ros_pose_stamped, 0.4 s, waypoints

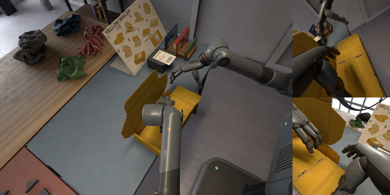R 499 -212 92, -8 38 -92, 98 22 1, 96, tips 17 -24 116, 30 117 117, 6 117 119, -19 118 115. L 501 -17 78, 0 1 -100, -22 97 1, 96, tips 17 26 116, 30 -119 116, 6 -120 117, -19 -120 113. Base. Camera 328 303 794, 36 -42 -83, -84 -53 -10
right_pose: {position: {x: 0.4986, y: -0.2118, z: 0.0920}, orientation: {x: -0.612, y: -0.765, z: -0.127, w: 0.153}}
right_gripper: {position: 0.0960}
right_thumb: {thumb_x: 0.0168, thumb_y: -0.0235, thumb_z: 0.1164}
right_index: {index_x: 0.0302, index_y: 0.1166, index_z: 0.1173}
right_middle: {middle_x: 0.0056, middle_y: 0.1175, middle_z: 0.1188}
right_ring: {ring_x: -0.0191, ring_y: 0.1178, ring_z: 0.1147}
left_pose: {position: {x: 0.5006, y: -0.0166, z: 0.0782}, orientation: {x: 0.113, y: -0.994, z: -0.005, w: 0.001}}
left_gripper: {position: 0.0960}
left_thumb: {thumb_x: 0.0169, thumb_y: 0.0264, thumb_z: 0.1158}
left_index: {index_x: 0.0305, index_y: -0.1186, index_z: 0.1158}
left_middle: {middle_x: 0.0056, middle_y: -0.1201, middle_z: 0.1166}
left_ring: {ring_x: -0.0193, ring_y: -0.1197, ring_z: 0.1127}
base: {forward: 0.0000, left: 0.0000, turn_left: 0.000}

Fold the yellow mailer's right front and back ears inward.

right_pose: {position: {x: 0.5230, y: -0.2275, z: 0.0490}, orientation: {x: -0.631, y: -0.724, z: -0.182, w: 0.209}}
right_thumb: {thumb_x: 0.0172, thumb_y: -0.0238, thumb_z: 0.1158}
right_index: {index_x: 0.0299, index_y: 0.1166, index_z: 0.1173}
right_middle: {middle_x: 0.0056, middle_y: 0.1175, middle_z: 0.1190}
right_ring: {ring_x: -0.0187, ring_y: 0.1185, ring_z: 0.1142}
left_pose: {position: {x: 0.4821, y: -0.0459, z: 0.0264}, orientation: {x: -0.001, y: -1.000, z: -0.002, w: -0.001}}
left_thumb: {thumb_x: 0.0170, thumb_y: 0.0267, thumb_z: 0.1156}
left_index: {index_x: 0.0309, index_y: -0.1181, index_z: 0.1159}
left_middle: {middle_x: 0.0056, middle_y: -0.1201, middle_z: 0.1165}
left_ring: {ring_x: -0.0197, ring_y: -0.1198, ring_z: 0.1127}
